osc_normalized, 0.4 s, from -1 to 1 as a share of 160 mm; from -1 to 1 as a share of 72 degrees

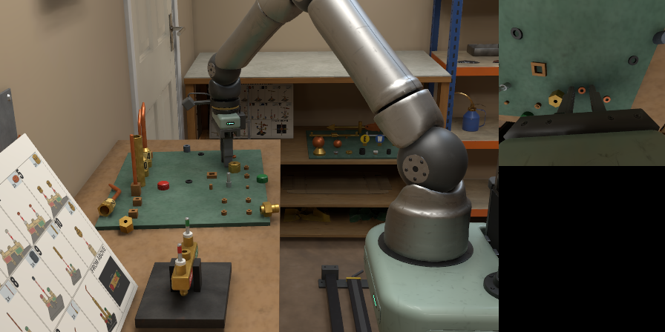R 430 -407 22, 0 0 -100, 27 -96 0, 27. Base. Camera 291 1065 549, 5 -94 -35, -100 -5 -2

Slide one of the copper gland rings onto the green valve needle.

[0.000, 0.000, 0.000, 0.000, 0.000, 0.000, 0.99, 0.000, 0.000, 0.000]
